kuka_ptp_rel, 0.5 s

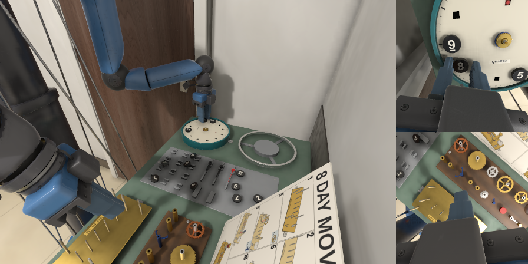R joints 21 -20 140 25 -105 -53, 345 -219 189, 34 31 -89, 67 -74 0, 0. L joints 29 -9 108 1 -99 -54, 345 358 44, 0 -1 -100, -43 -90 1, 29. Torso joints 792. Base. Camera 544 -371 477, -25 79 -56, 96 29 -2

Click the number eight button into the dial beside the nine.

L: PTP_REL {A1 -0.54, A2 0.22, A3 0.34, A4 -0.69, A5 -0.87, A6 0.43}
L: GRIP(13.0)
